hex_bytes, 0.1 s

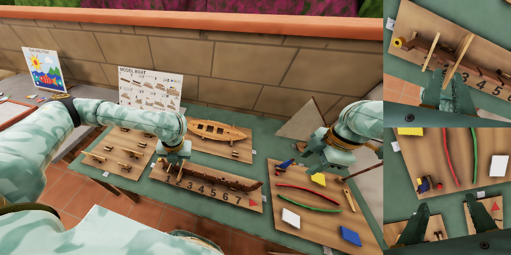R 397 403 207, 0 100 0, -28 0 -96, 55. L -58 461 238, 0 100 -1, 100 0 -8, 16. Base. Head 17 47. Camera 572, 0 73 68, 100 0 0

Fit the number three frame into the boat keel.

80080080080080080080689378A7DF7EE7FE728DA1800800800800800
